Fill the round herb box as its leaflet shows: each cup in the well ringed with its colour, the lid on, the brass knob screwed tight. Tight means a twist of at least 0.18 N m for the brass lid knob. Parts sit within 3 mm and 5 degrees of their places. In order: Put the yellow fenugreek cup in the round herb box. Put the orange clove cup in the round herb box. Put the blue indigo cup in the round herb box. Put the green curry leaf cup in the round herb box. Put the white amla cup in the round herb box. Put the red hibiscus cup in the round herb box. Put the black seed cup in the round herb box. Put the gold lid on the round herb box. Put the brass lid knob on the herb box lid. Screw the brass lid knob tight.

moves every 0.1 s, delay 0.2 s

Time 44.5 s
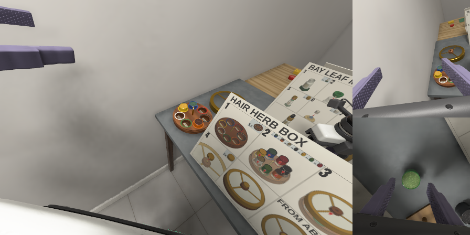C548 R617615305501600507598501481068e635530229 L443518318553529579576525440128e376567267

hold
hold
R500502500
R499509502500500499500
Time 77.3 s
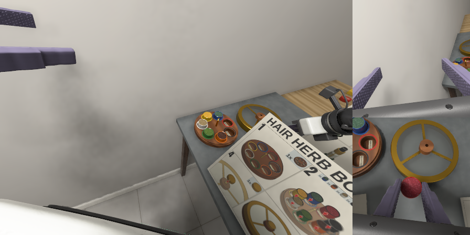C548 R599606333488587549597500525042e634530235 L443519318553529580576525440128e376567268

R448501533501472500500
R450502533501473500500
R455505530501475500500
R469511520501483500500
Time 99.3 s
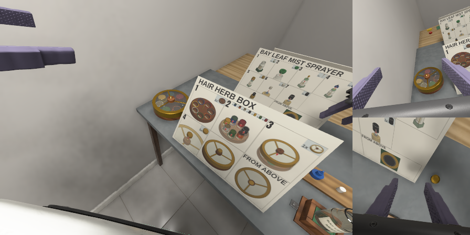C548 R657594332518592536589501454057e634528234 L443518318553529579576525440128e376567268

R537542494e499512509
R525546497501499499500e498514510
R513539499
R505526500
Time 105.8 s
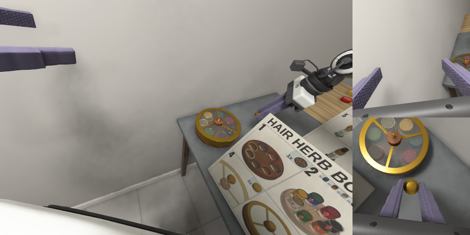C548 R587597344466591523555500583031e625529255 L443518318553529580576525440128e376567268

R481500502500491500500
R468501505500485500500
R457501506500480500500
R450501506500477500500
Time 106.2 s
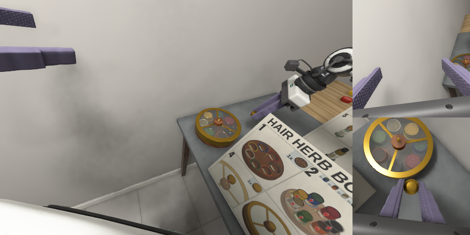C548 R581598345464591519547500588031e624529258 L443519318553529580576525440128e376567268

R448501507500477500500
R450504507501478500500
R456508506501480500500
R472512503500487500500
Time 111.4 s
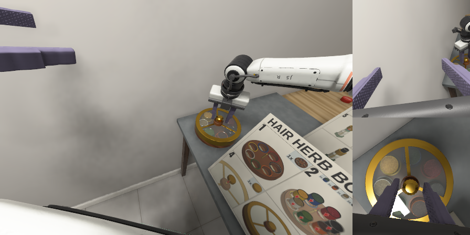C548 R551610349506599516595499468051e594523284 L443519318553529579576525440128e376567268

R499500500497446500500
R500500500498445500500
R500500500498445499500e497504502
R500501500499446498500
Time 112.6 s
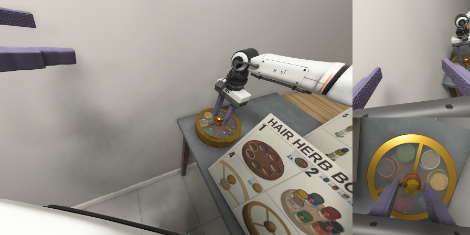C548 R550610349497600497448500585051e591533286 L443519318553529579576525440128e376567268

R500500500501446499500
R500500500502447500500e501497500
R500501500502449500500
R500500500501460500500
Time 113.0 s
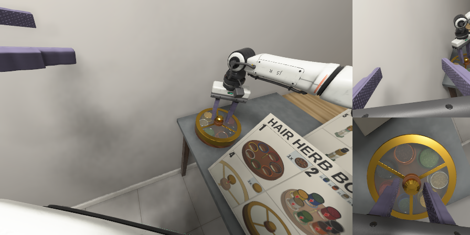C548 R550610349500600498402500519051e590534287 L443519318553529579576525440128e376567268

R500500500500473500500
R500500500500486500500
R500500500500495500500
hold
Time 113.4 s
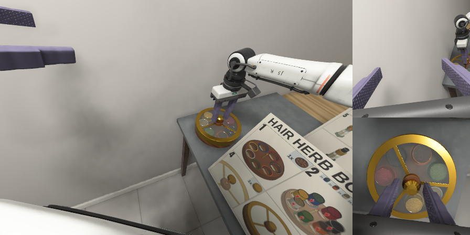C548 R550610349500600500406500466051e591533286 L443518318553529579576525440128e376567268

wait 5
R499500500
hold
hold
hold
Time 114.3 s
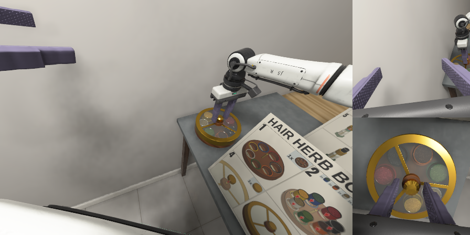C548 R550610349500600500406500465051e591533286 L443518318553529579576525440128e376567268

R501500500500500500460
R501500500500503500460
R501500500500515500460
R500500500501529500464
R501500501501543500500
R501500501500553500500
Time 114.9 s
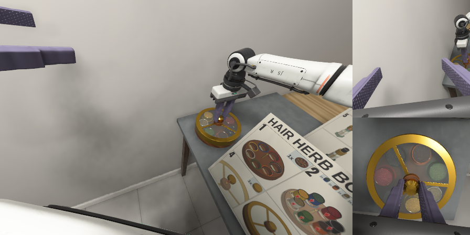C548 R550610349500600499403500474031e591533286 L443518318553529579576525440128e376567268

R501500501500557499500
R501500501500558499500
R501500501500558499500
R501500501500558499500e499494499
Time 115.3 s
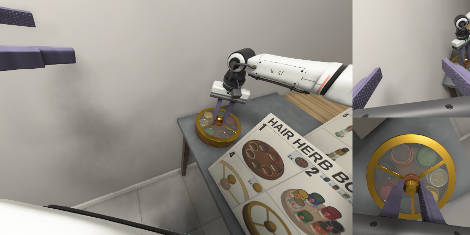C548 R550610349500600500411500546031e591533287 L443518318553529579576525440128e376567268

R502500500500558499500
R502500500500558499500
R502500500500558499500
R502500500500558499500
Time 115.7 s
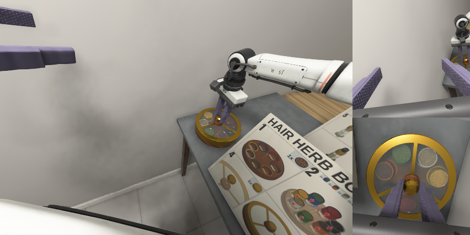C548 R550610349500600500479500598031e590531286 L443518318553529580576525440128e376567268

R501500500500558499500
R501500500500558499500
R501500500500558499500
R501500500500558499500e497494501
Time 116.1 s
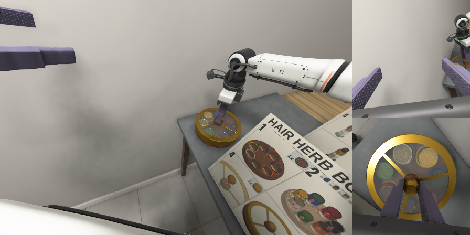C548 R550610349500600500570500572031e590530286 L443518318553529579576525440128e376567268

R501500500500558499500
R501500500500558499500
R501500500500558499500
R501500500500558499500
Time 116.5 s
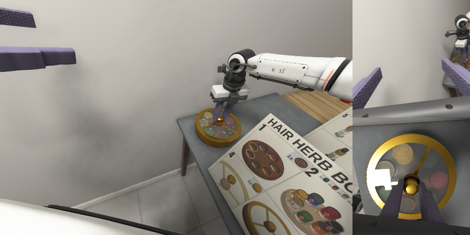C548 R550611349500600500600500503031e590529286 L443519318553529579576525440128e376567268

R501500500500558499500e496494501
R501500500500558500500
R501500500500557500500
R501500500500557500500
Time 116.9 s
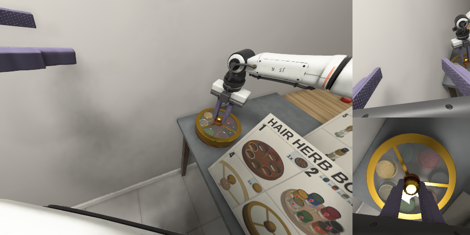C548 R550611349500600500566500425031e589527287 L443519318553529579576525440128e376567268

R501500500500558500500e496493501
R501500500500557500500
R501500500500549500500
R501500500500537500514
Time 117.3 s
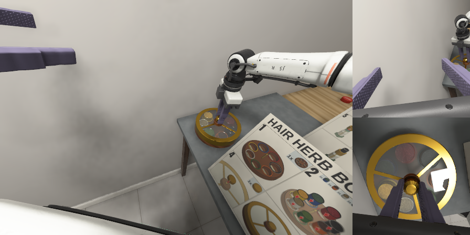C548 R550611349500600500486500401031e588524287 L443519318553529579576525440128e376567268

R501500501500521500513
hold
hold
R500500500
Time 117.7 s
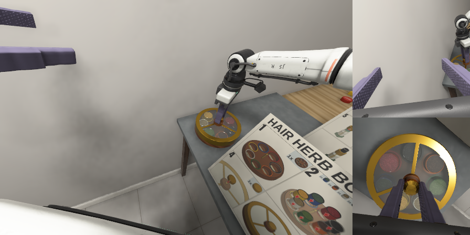C548 R550611349500600500435500424031e587523287 L443519318553529579576525440128e376567268

hold
R499500500500497500500
R500500500500485500500
R500500500500471500500
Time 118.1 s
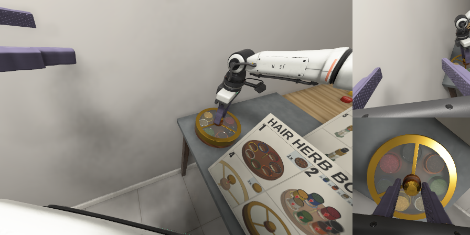C548 R550611349500600500435500424044e587523287 L443519318553529579576525440128e376567268

R500500500499457500500
R500500500499447500500
R499500500500442500500
R500500500500442500500
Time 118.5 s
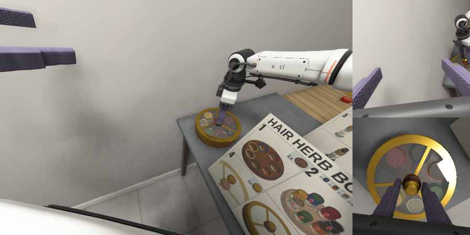C548 R551611349500600500470500405044e588524287 L443519318553529579576525440128e376567268

R500500499500442500500
R500500500500442500500
R500500500500442500500
R500500500500442500500e501502500
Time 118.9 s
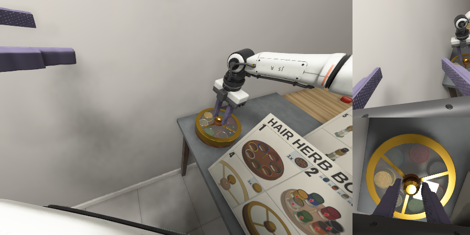C548 R550611349501600500554500416044e589527287 L443519318553529579576525440128e376567268

R500501500499442500500
R500500500499442500500
R500500500500442501500
R500500500500442501500
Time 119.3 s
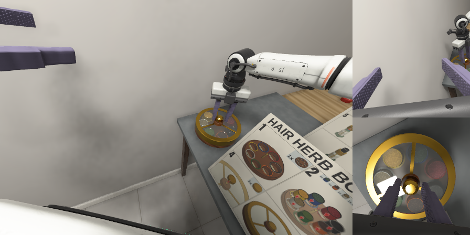C548 R550610349501600500599499488044e589528287 L443518318553529579576525440128e376567268

R500500500500442500500
R500500500500442500500
R500500500499442500500e500500499
R501500500499442500500
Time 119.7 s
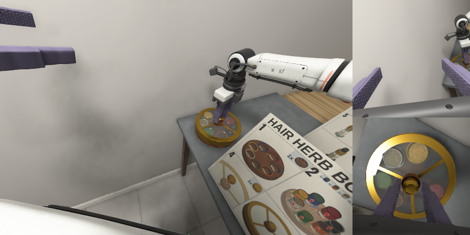C548 R550610349500600500573500569044e590530286 L443518318553529579576525440128e376567268

R500500501500442500500
R500501500500442500500
R500500500500442500500
R500500500499442500500
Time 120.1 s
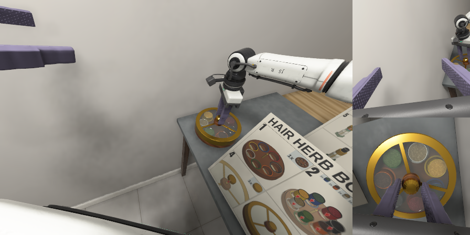C548 R550610349500600500493500600044e590531286 L443518318553529579576525440128e376567268

R500500500499442500500
R500500500500442500500
R500500500500442500500
R500500500499444500500e499500500
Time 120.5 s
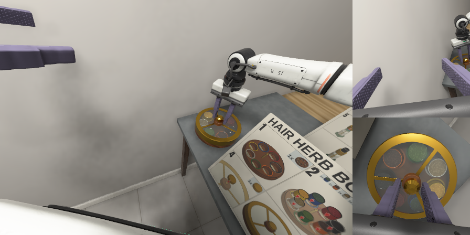C548 R550610349500600500419501558044e591533286 L443518318553529579576525440128e376567268

R500500500499452500500
R500500500500462500500
R500500500500479500500
R500500500500493500500
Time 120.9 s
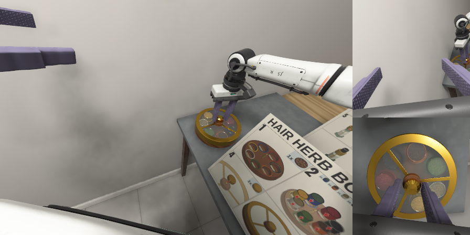C548 R550611349500600500402500481044e591534286 L443519318553529580576525440128e376567268

hold
hold
R500500500500501500460
R500500500500501500460
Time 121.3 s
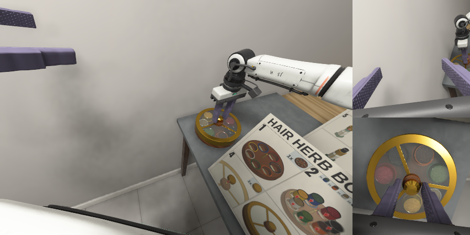C548 R550611349500600500407500462044e591534286 L443519318553529579576525440128e376567268

R500500500500500500460
hold
R501500501501500499469
hold
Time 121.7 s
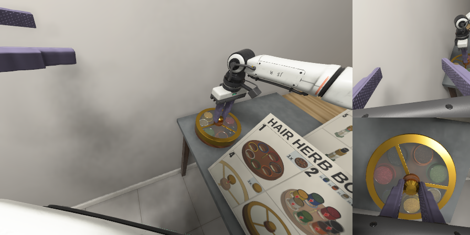C548 R550611349500600499407500463031e591534286 L443519318553529579576525440128e376567268

R501500500500503500500
R501500500500515500500
R501500500500529500500
R501500500500543499500
R501500501500553499500
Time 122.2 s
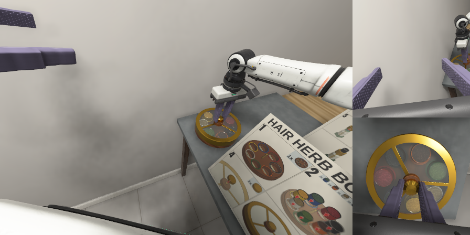C548 R550611349500600500401500484031e591534286 L443519318553529579576525440128e376567268

R501500501500558499500e498494500
R501500500500558499500
R501500500500558499500
R501500500500558499500
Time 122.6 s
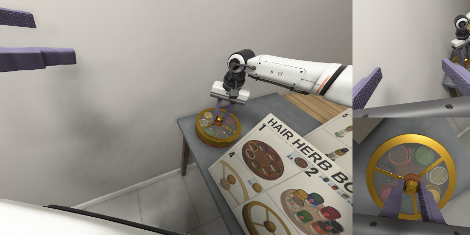C548 R550611349500600500416500554031e591533287 L443519318553529579576525440128e376567268

R501500500500558499500
R501500500500559499500
R501500500500559499500
R501500500500558499500
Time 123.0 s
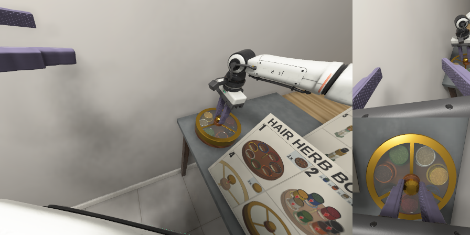C548 R550611349499600500499500600031e591532286 L443519318553529579576525440128e376567268

R501500500500558499500
R501500500500558499500e497494501
R501500500500558499500
R501500500500558499500
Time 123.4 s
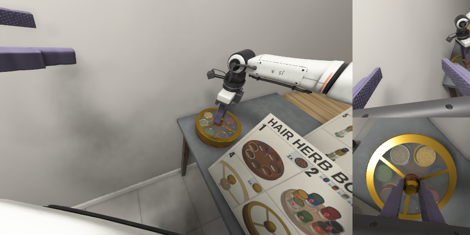C548 R550611349500600500576500565031e590530286 L443519318553529579576525440128e376567268

R501500500500558499500
R501500500500559499500
R501500500500559499500
R501500500500558499500e496494501
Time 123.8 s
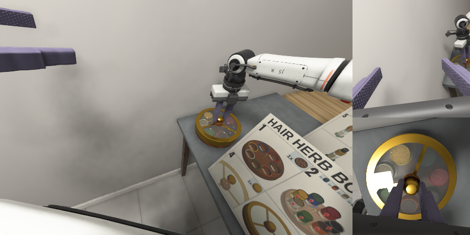C548 R550611349500600500600500493031e590529286 L443519318553529579576525440128e376567268

R501500500500558499500
R501500500500558500500
R501500500500558500500
R501500500500558500500
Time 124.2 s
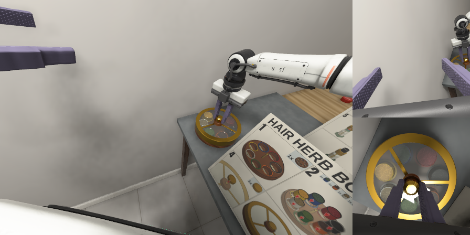C548 R550611349500600500549500413031e589527286 L443518318553529579576525440128e376567268

R501500500500558500500e496492501
R501500500500557500500
R501500500500549500500
R501500500500537499515
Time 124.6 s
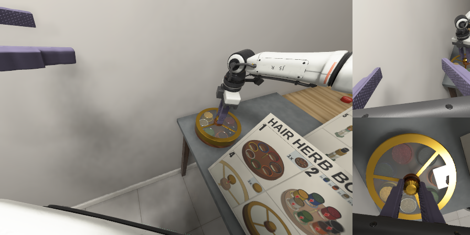C548 R550611349500600500475500403031e588525287 L443519318553529579576525440128e376567268

R501500500500521499513
hold
R501500500500501500500
hold
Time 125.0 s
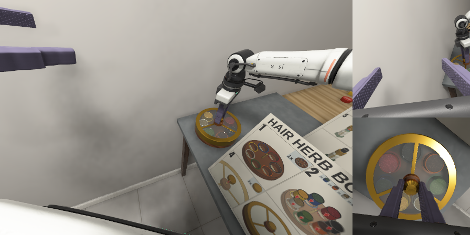C548 R551611349501600500434500425045e587523287 L443519318553529579576525440128e376567268

hold
R499500500500497500500
R499500500500485500500
R500500500500471500500
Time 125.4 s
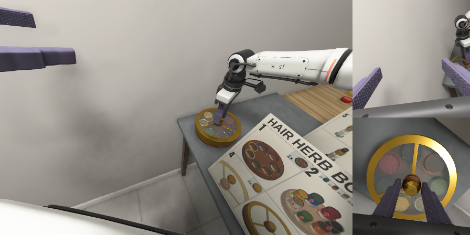C548 R550611349500600500435500424044e587523287 L443519318553529579576525440128e376567268

R500500500500456500500
R500500500500447500500
R500500500500443500500
R500500500500442500500
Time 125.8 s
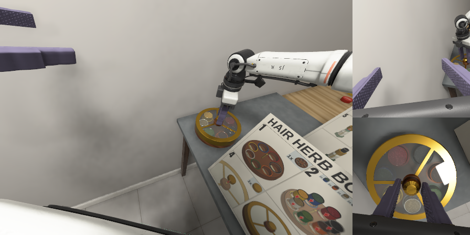C548 R550611349500600500480500402044e588524287 L443519318553529579576525440128e376567268

R500500500499442500500
R500500500499442500500
R500500500500442500500
R500500500500442500500
